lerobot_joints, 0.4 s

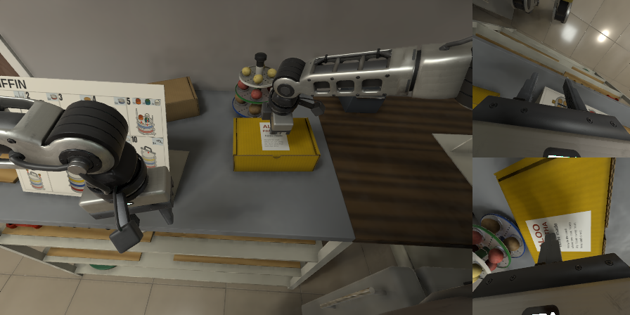R joints 88 37 -108 87 72 -63 -23, 551 -202 89, 30 -5 -95, -94 16 -30, 0. L joints 96 38 -106 132 -95 77 -87, 300 110 147, 0 0 -100, 0 100 0, 50. Torso joints 465. Base. Head -10 50. Camera 117 -13 513, 63 -11 -77, -17 -98 0
{"right_j1.pos": 87.8, "right_j2.pos": 37.2, "right_j3.pos": -107.9, "right_j4.pos": 86.8, "right_j5.pos": 72.1, "right_j6.pos": -62.7, "right_j7.pos": -23.3, "right_grip.pos": 0, "left_j1.pos": 96.2, "left_j2.pos": 38.2, "left_j3.pos": -106.2, "left_j4.pos": 131.5, "left_j5.pos": -94.7, "left_j6.pos": 77.5, "left_j7.pos": -86.9, "left_grip.pos": 46, "t1.pos": 465.0, "forward.pos": 0.0, "left.pos": 0.0, "turn_left.pos": 0.0, "pan.pos": -10.1, "tilt.pos": 50.1}

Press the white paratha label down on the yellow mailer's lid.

{"right_j1.pos": 88.6, "right_j2.pos": 37.2, "right_j3.pos": -107.6, "right_j4.pos": 86.4, "right_j5.pos": 72.8, "right_j6.pos": -63.2, "right_j7.pos": -24.2, "right_grip.pos": 0, "left_j1.pos": 96.4, "left_j2.pos": 38.2, "left_j3.pos": -106.0, "left_j4.pos": 131.6, "left_j5.pos": -94.3, "left_j6.pos": 77.7, "left_j7.pos": -86.9, "left_grip.pos": 46, "t1.pos": 463.7, "forward.pos": -0.1, "left.pos": -0.1, "turn_left.pos": 0.0, "pan.pos": -10.1, "tilt.pos": 50.0}
